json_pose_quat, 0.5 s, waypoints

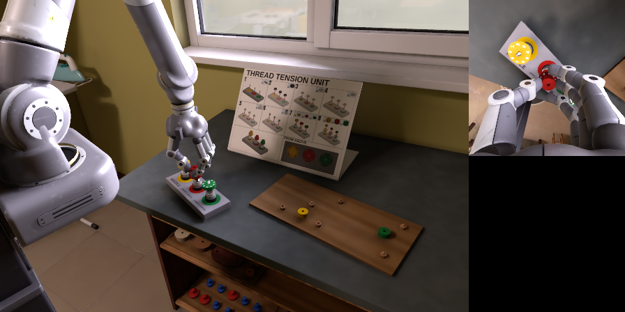R 427 75 863, 0 0 -100, 59 -81 0, 20, tips 0 -20 175, 30 10 175, 0 24 179, -30 10 175. Camera -31 -678 1406, 54 66 -51, 74 -67 -9
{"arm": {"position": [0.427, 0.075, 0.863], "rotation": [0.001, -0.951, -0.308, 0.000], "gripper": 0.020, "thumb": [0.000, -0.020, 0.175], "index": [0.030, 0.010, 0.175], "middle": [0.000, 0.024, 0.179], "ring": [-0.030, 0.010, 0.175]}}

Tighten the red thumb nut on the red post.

{"arm": {"position": [0.430, 0.075, 0.863], "rotation": [0.001, -0.965, 0.264, 0.000], "gripper": 0.006, "thumb": [0.000, -0.005, 0.169], "index": [0.030, 0.009, 0.175], "middle": [0.000, 0.008, 0.174]}}
